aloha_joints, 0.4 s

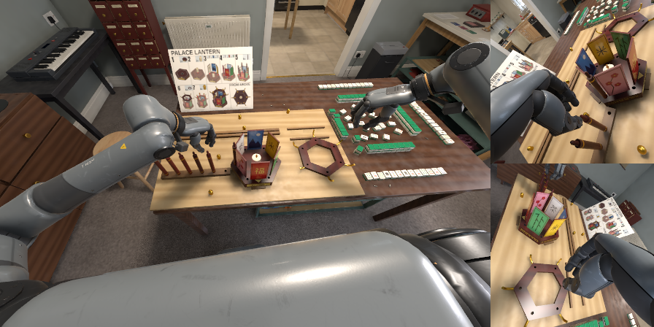R joints -13 76 27 109 107 -80 -45, 452 -443 267, 1 0 -100, 57 82 1, 11, tips 17 33 123, 25 60 125, 6 60 124, -13 40 67. L joints 32 57 -41 134 51 -68 25, 483 73 210, 1 -1 -100, -70 71 -1, 18, tips 16 -29 124, 25 -64 125, 6 -64 124, -13 -40 67. Torso joints 646. Base. Head -8 58. Camera 119 -11 646, 53 -8 -84, -14 -99 0
[0.553, 0.998, -0.715, 2.339, 0.891, -1.194, 0.440, 0.19, 0.016, -0.029, 0.124, 0.025, -0.064, 0.125, 0.006, -0.064, 0.124, -0.013, -0.040, 0.067, -0.225, 1.319, 0.468, 1.902, 1.873, -1.403, -0.782, 0.11, 0.017, 0.033, 0.123, 0.025, 0.060, 0.125, 0.006, 0.060, 0.124, -0.013, 0.040, 0.067, 0.646, 0.000, 0.000, 0.000, -0.145, 1.006]

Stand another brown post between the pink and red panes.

[0.510, 0.974, -0.768, 2.302, 0.811, -1.143, 0.428, 0.19, 0.016, -0.029, 0.124, 0.025, -0.064, 0.125, 0.006, -0.064, 0.124, -0.013, -0.040, 0.067, -0.225, 1.319, 0.468, 1.903, 1.873, -1.403, -0.781, 0.11, 0.017, 0.033, 0.123, 0.024, 0.060, 0.125, 0.006, 0.060, 0.124, -0.013, 0.040, 0.067, 0.646, 0.000, 0.000, 0.000, -0.145, 1.006]
